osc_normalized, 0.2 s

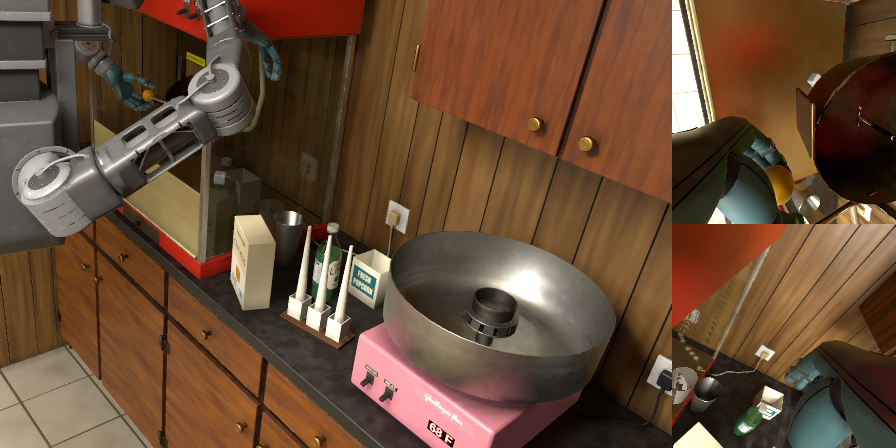R 529 40 575, 0 0 -100, 100 0 0, 96, tips 15 -12 123, 21 106 124, 4 106 125, -13 107 122. L 468 532 374, 72 -69 -9, -13 -26 96, 34, tips 15 -23 125, 21 -72 125, 4 -71 125, -12 -72 122. Base. Camera -178 -1325 997, 53 71 -46, 83 -54 13

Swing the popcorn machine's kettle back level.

[0.000, 0.000, 0.000, 0.000, 0.000, 0.000, -1.00, 0.000, 0.000, 0.000, 0.000, 0.000, 0.000, 0.000, 0.000, 0.000, 0.000, 0.000, 0.000, 0.054, 0.015, 0.200, -0.145, 0.024, 0.102, 0.59, 0.000, 0.000, 0.000, 0.000, 0.000, 0.000, 0.000, 0.000, 0.000, 0.000, 0.000, 0.000, 0.000, 0.000, 0.000]
